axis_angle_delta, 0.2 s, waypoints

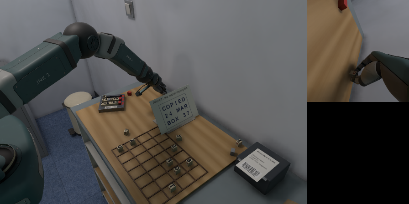R 759 272 32, 48 -31 -82, 48 87 -5, 3, tips 15 33 125, 16 59 126, 6 43 72. Base. Camera 207 -482 655, 43 69 -58, 82 -57 -6

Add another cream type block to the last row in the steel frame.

position: 0.0 0.0 0.0; rotation: 0.41 0.61 -0.67 14.2; gripper: 0.0; thumb: 0.1 0.3 -0.1; index: 0.0 -0.3 0.0; middle: 0.0 0.0 0.0
base: 0.0 0.0 0.0
